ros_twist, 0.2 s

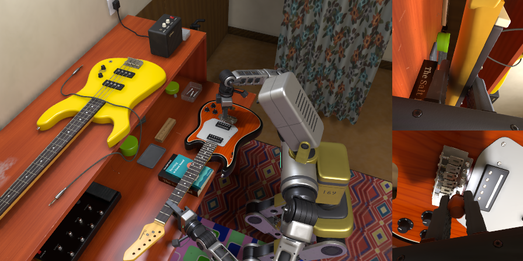R 353 -379 96, 2 6 -100, -19 98 5, 17. L 518 145 85, 78 -63 -1, -3 -5 100, 22. Base. Camera 263 916 1368, 12 -67 -73, -99 -15 -3

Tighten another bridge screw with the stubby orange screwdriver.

right_twist: {linear: {x: 0.005, y: 0.008, z: 0.000}, angular: {x: 0.03, y: 0.13, z: -2.22}}
right_gripper: {position: 0.010}
left_twist: {linear: {x: 0.000, y: 0.000, z: 0.000}, angular: {x: 0.00, y: 0.00, z: 0.00}}
left_gripper: {position: 0.000}
cmd_vel: {linear: {x: 0.000, y: 0.000}, angular: {z: 0.00}}
